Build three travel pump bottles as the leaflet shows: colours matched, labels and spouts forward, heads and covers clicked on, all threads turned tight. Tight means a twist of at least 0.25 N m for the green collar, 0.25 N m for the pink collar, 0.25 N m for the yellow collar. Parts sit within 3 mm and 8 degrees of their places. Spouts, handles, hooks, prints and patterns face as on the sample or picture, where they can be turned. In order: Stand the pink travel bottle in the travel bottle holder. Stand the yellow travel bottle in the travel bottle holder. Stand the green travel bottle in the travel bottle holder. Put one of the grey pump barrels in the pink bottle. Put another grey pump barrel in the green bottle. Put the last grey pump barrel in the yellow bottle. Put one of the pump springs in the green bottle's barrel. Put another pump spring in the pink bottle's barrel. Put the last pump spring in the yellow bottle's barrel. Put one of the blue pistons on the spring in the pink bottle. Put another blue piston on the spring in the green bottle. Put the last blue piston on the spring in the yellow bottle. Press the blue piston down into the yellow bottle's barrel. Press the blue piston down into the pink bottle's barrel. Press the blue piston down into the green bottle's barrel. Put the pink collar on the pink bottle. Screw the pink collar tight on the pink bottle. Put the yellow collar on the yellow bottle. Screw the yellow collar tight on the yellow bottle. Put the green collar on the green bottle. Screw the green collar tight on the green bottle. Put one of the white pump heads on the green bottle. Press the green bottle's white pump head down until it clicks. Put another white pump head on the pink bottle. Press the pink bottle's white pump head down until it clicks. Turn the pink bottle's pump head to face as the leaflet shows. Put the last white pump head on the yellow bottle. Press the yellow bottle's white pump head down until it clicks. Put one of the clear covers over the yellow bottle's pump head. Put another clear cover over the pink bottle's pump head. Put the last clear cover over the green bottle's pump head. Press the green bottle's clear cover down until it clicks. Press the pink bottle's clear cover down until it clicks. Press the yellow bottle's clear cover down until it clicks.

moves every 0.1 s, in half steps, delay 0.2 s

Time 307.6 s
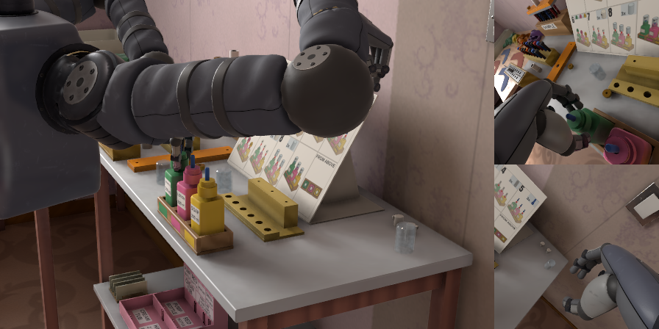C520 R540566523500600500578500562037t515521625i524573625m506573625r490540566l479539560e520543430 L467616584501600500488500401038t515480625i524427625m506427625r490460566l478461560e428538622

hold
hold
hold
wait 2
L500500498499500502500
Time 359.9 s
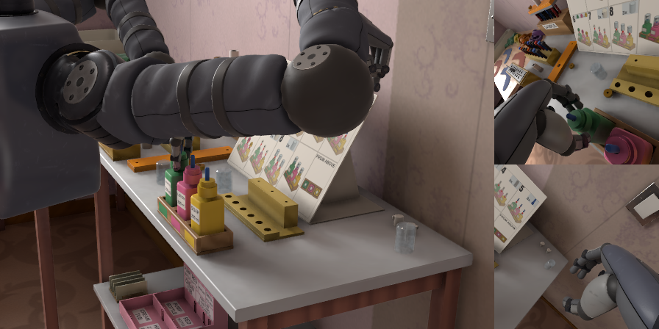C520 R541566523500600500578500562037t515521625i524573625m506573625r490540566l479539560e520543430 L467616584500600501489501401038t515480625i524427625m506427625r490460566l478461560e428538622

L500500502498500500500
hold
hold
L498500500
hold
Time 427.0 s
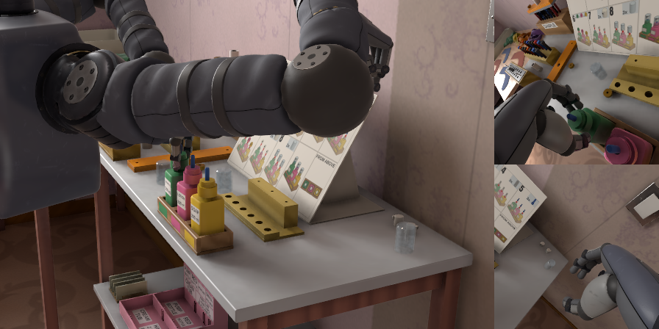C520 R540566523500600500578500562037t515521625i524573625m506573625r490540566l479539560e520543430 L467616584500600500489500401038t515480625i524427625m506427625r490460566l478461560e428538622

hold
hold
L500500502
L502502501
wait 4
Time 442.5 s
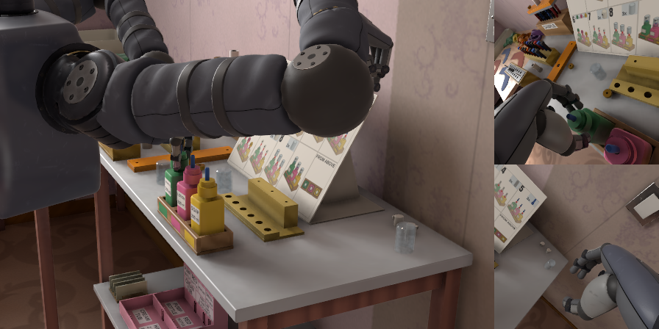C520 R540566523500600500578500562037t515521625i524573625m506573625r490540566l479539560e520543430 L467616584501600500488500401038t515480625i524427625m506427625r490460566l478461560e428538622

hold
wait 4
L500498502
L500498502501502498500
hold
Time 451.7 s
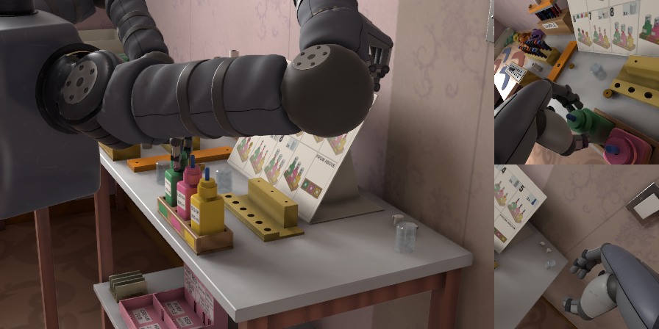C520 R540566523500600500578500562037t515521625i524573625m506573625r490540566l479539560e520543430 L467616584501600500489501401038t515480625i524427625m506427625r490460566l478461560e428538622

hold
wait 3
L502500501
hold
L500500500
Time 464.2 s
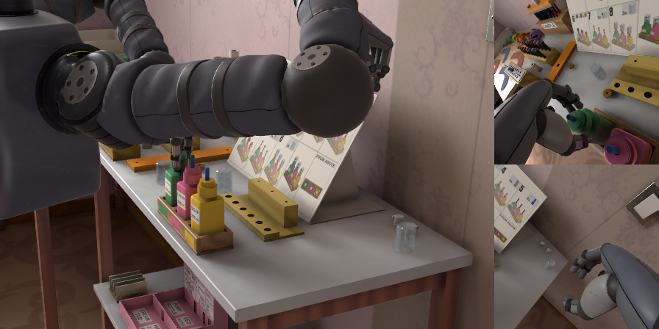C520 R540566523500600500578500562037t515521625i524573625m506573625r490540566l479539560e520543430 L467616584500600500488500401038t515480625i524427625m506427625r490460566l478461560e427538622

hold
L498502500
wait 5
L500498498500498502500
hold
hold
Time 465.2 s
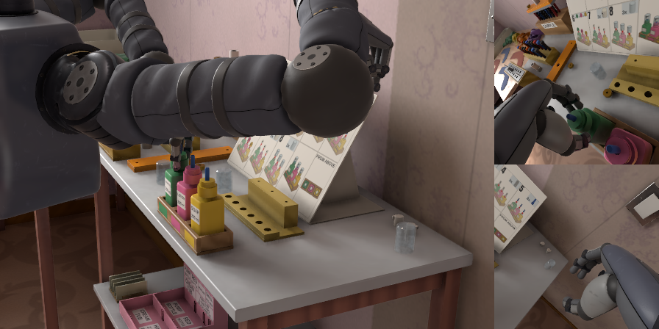C520 R540566523500600500578500562037t515521625i524573625m506573625r490540566l479539560e520543430 L467616584500600500488500401038t515480625i524427625m506427625r490460566l478461560e427538622

hold
hold
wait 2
L500500502501502498500
hold
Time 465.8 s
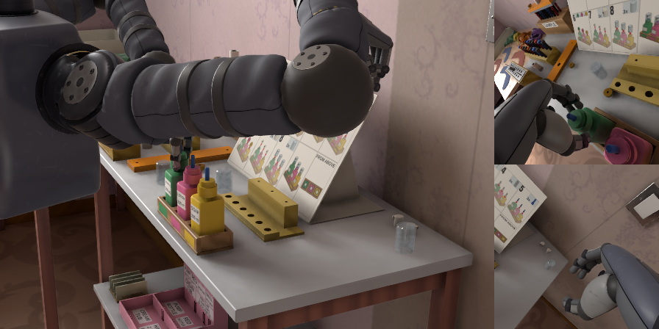C520 R540566523500600500578500562037t515521625i524573625m506573625r490540566l479539560e520543430 L467616584500600500489500401038t515480625i524427625m506427625r490460566l478461560e428538622

hold
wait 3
L500500500498500500500
L500500500499500502500
hold
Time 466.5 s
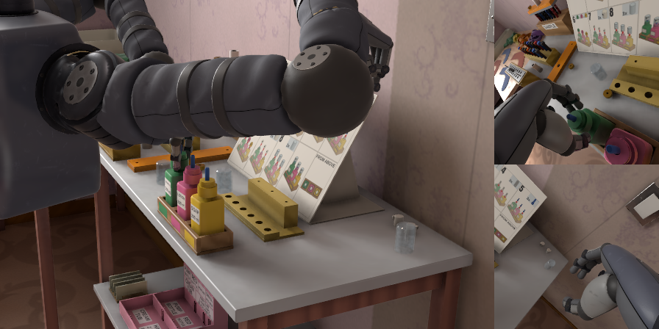C520 R540566523500600500578500562037t515521625i524573625m506573625r490540566l479539560e520543430 L467616584501600501488501401038t515480625i524427625m506427625r490460566l478461560e428538622

hold
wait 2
L500500498
L500500498500500498500
hold
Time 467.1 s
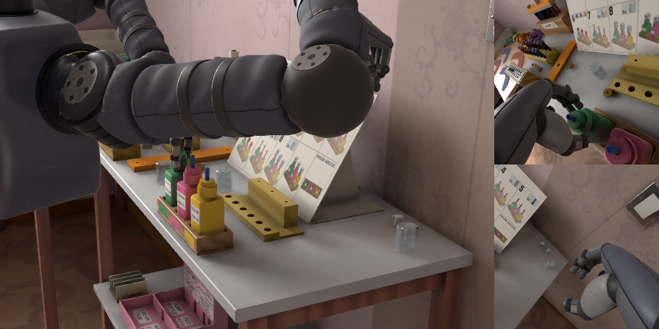C520 R540566523500600500578500562037t515521625i524573625m506573625r490540566l479539560e520543430 L467616584499600500488500401038t515480625i524427625m506427625r490460566l478461560e428538622

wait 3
L498500500
L499500502
hold
hold
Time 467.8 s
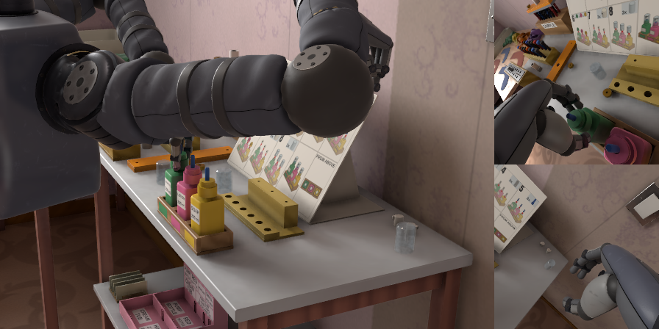C520 R540566523500600500578500562037t515521625i524573625m506573625r490540566l479539560e520543430 L467616584500600500488500401038t515480625i524427625m506427625r490460566l478461560e428538622

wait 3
L500498500500498502500
hold
hold
L500500498
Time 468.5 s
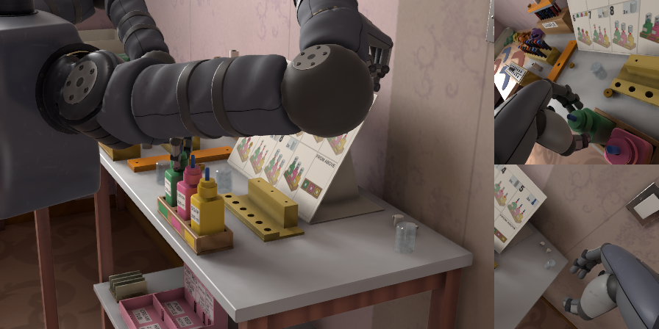C520 R540566523500600500578500562037t515521625i524573625m506573625r490540566l479539560e520543430 L467616584500600500489500401038t515480625i524427625m506427625r490460566l478461560e427538622

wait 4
L500500500502502500500
L498502500
hold
L500500500500500498500
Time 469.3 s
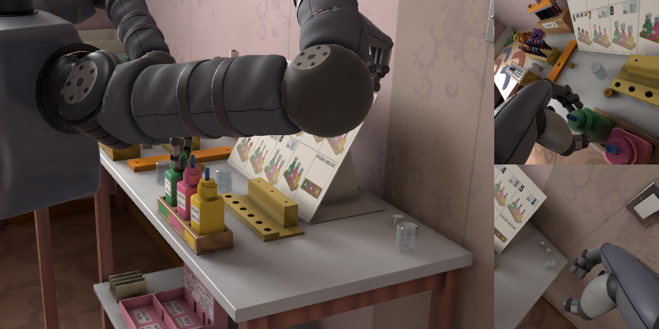C520 R540566523500600500578500562037t515521625i524573625m506573625r490540566l479539560e520543430 L467616584500600500489500401038t515480625i524427625m506427625r490460566l478461560e428538622

hold
hold
hold
hold
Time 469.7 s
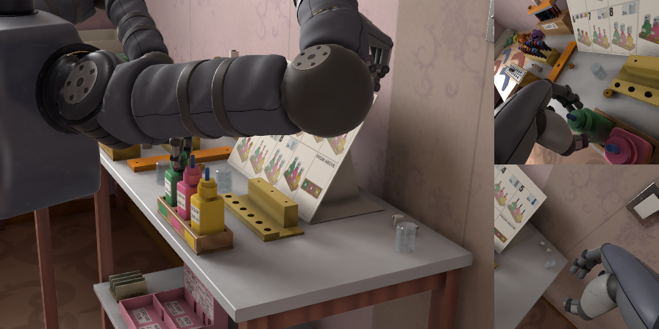C520 R540566523500600500578500562037t515521625i524573625m506573625r490540566l479539560e520543430 L467616584500600501488501401038t515480625i524427625m506427625r490460566l478461560e428538622

hold
L500500502499500502500
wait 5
L498500500500500498500
hold
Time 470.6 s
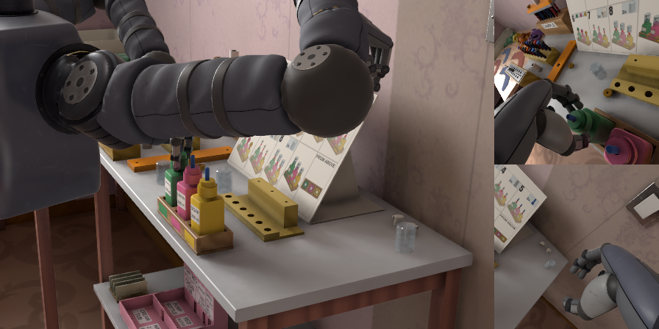C520 R540566523500600500578500562037t515521625i524573625m506573625r490540566l479539560e520543430 L467616584499600500488500401038t515480625i524427625m506427625r490460566l478461560e428538622

hold
L500498498
hold
L500500500
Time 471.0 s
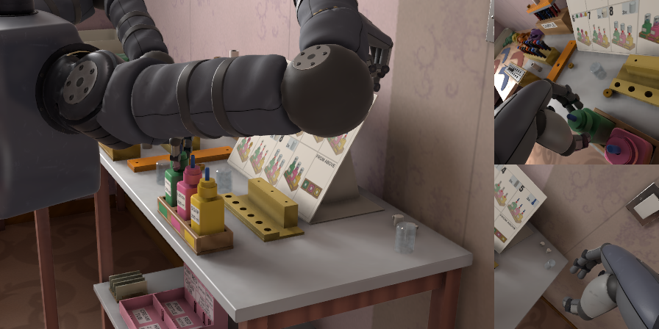C520 R540566523500600500578500562037t515521625i524573625m506573625r490540566l479539560e520543430 L467616584500600500488500401038t515480625i524427625m506427625r490460566l478461560e427538623

hold
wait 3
L500500500502498500500
hold
hold
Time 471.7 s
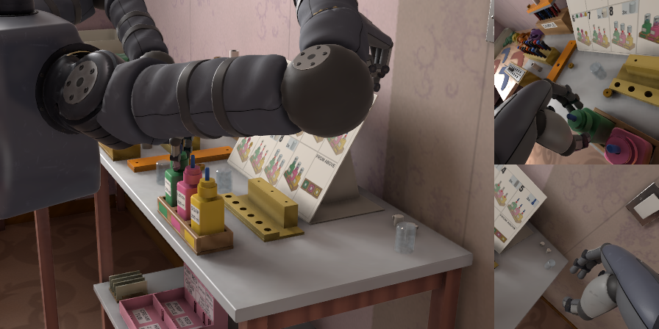C520 R540566523500600500578500562037t515521625i524573625m506573625r490540566l479539560e520543430 L467616584500600500488500401038t515480625i524427625m506427625r490460566l478461560e427538623

hold
L500500500
L500500500498502500500
L502500500499502502500
hold
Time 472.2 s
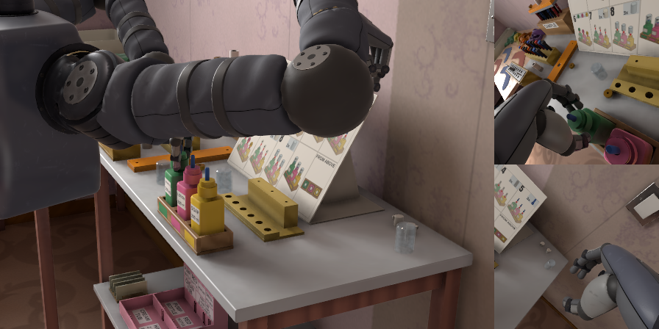C520 R540566523500600500578500562037t515521625i524573625m506573625r490540566l479539560e520543430 L467616584500600500489500401038t515480625i524427625m506427625r490460566l478461560e428538622

hold
hold
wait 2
L498500500500500498500
L498498500
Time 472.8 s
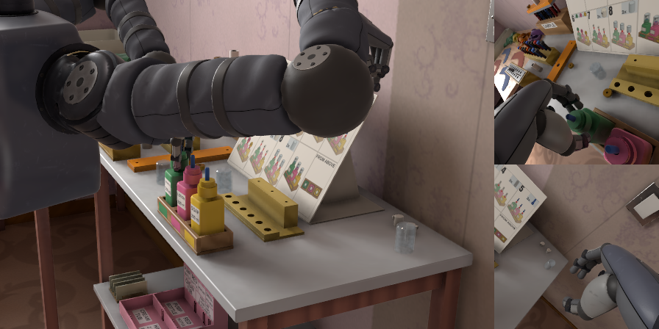C520 R540566523500600500578500562037t515521625i524573625m506573625r490540566l479539560e520543430 L467616584499600500488500401038t515480625i524427625m506427625r490460566l478461560e428538622

hold
hold
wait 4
L498502500502500500500
hold
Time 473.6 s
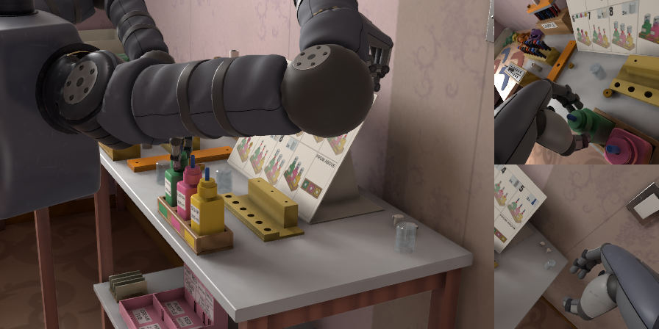C520 R540566523500600500578500562037t515521625i524573625m506573625r490540566l479539560e520543430 L467616584500600500488500401038t515480625i524427625m506427625r490460566l478461560e427538623

hold
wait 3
L500498498
L501498498498498500500
hold
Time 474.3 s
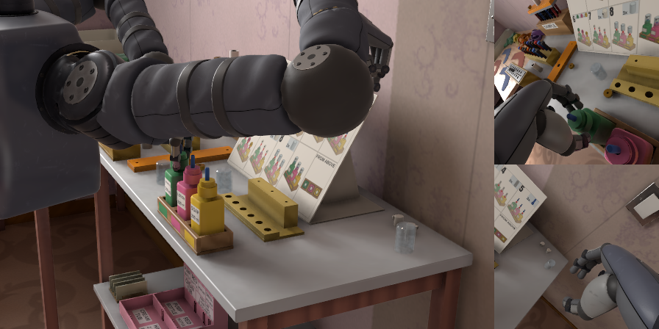C520 R540566523500600500578500562037t515521625i524573625m506573625r490540566l479539560e520543430 L467616584500600501488501401038t515480625i524427625m506427625r490460566l478461560e428538622

hold
hold
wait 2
L499500502500502500500
hold
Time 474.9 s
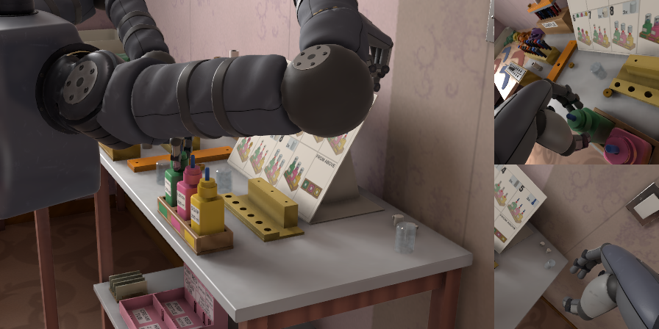C520 R540566523500600500578500562037t515521625i524573625m506573625r490540566l479539560e520543430 L467616584500600500489500401038t515480625i524427625m506427625r490460566l478461560e428538622

hold
hold
L500500500
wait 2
L500500500502500501500
hold
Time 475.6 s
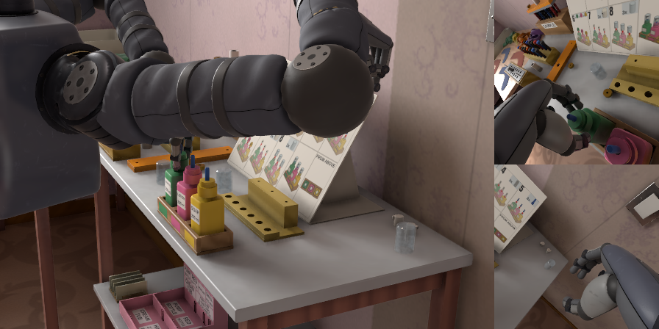C520 R540566523500600500578500562037t515521625i524573625m506573625r490540566l479539560e520543430 L467616584500600500488500401038t515480625i524427625m506427625r490460566l478461560e427538623

L500500500500500500500
hold
hold
hold
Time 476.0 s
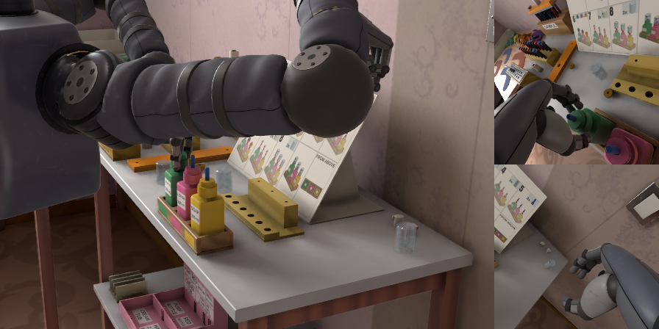C520 R541566523500600500578500562037t515521625i524573625m506573625r490540566l479539560e520543430 L467616584500600501488501401038t515480625i524427625m506427625r490460566l478461560e428538622

hold
L500500498
Le501494498
hold
hold
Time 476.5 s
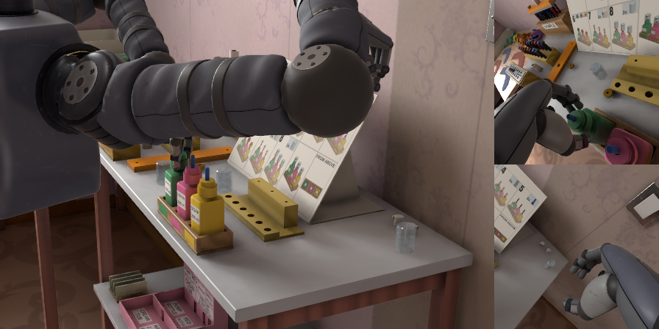C520 R540566523500600500578500562037t515521625i524573625m506573625r490540566l479539560e520543430 L467616584500600500488500401038t515480625i524427625m506427625r490460566l478461560e428538622

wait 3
L500500500500500498500
hold
hold
L498500500498500500500
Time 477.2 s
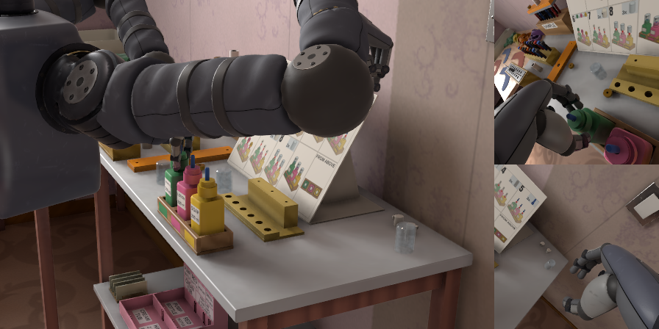C520 R540566523500600500578500562037t515521625i524573625m506573625r490540566l479539560e520543430 L467616584500600500488500401038t515480625i524427625m506427625r490460566l478461560e428538622

hold
hold
hold
hold
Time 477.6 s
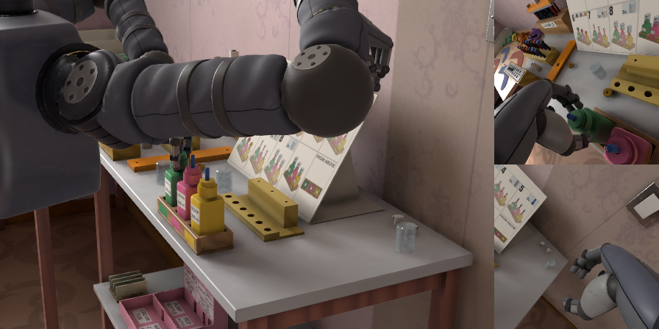C520 R540566523500600500578500562037t515521625i524573625m506573625r490540566l479539560e520543430 L467616584500600499488499401038t515480625i524427625m506427625r490460566l478461560e427538622

hold
hold
L502498501
L502498501502498501500
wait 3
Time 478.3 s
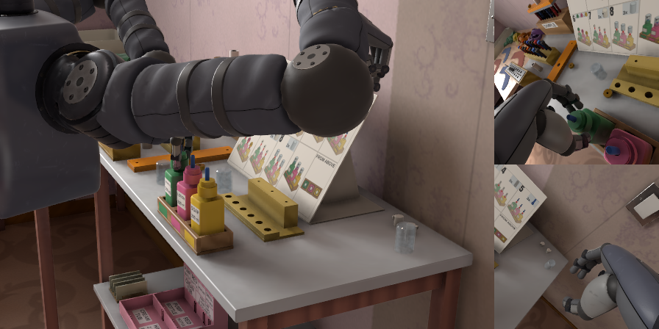C520 R540566523500600500578500562037t515521625i524573625m506573625r490540566l479539560e520543430 L467616584500600500489500401038t515480625i524427625m506427625r490460566l478461560e428538622

hold
hold
hold
L498502499500502498500
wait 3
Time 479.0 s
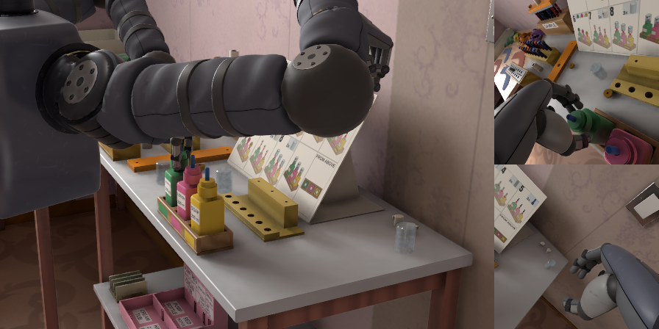C520 R541566523500600500578500562037t515521625i524573625m506573625r490540566l479539560e520543430 L467616584500600500489500401038t515480625i524427625m506427625r490460566l478461560e428538622

hold
hold
hold
L500498500498500500500
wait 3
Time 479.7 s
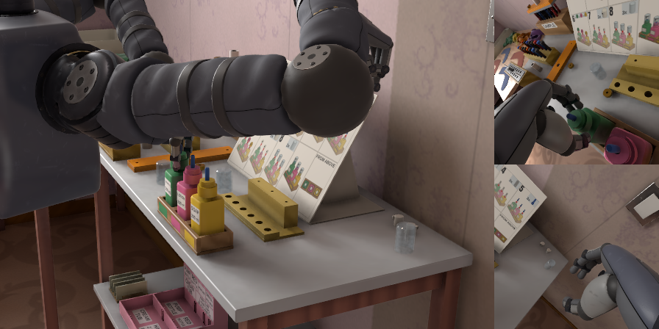C520 R540566523500600500578500562037t515521625i524573625m506573625r490540566l479539560e520543430 L467616584500600500488500401038t515480625i524427625m506427625r490460566l478461560e427538622

hold
hold
L500500502502500500500
hold
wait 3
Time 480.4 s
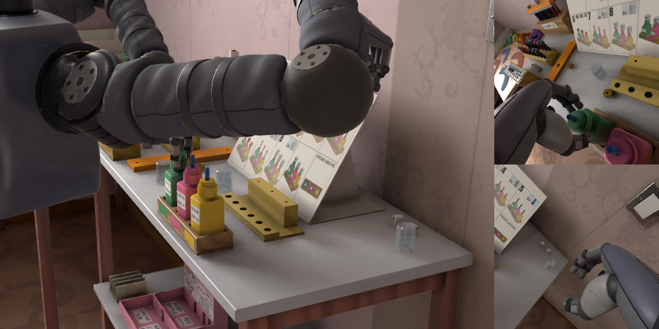C520 R540566523500600500578500562037t515521625i524573625m506573625r490540566l479539560e520543430 L467616584500600500488500401038t515480625i524427625m506427625r490460566l478461560e427538622

L500500500500500502500
L500500498
hold
L498500499500498500500
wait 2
